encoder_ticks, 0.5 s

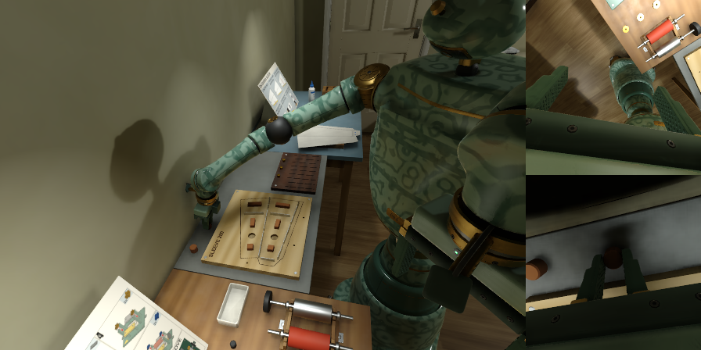R joints 66 31 -69 40 84 -79 72, 610 -396 23, 13 -11 -98, -64 -77 0, 24. L joints 139 50 -113 97 160 -123 85, 451 291 443, 0 0 -100, 0 -100 0, 110. Torso joints 354. Base. Camera 678 357 762, -30 -74 -60, -90 43 -8
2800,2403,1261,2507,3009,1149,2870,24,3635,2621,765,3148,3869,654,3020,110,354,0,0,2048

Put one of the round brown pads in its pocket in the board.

2813,2454,1267,2618,3030,1077,2945,0,3635,2621,764,3148,3869,654,3020,110,354,0,0,2048
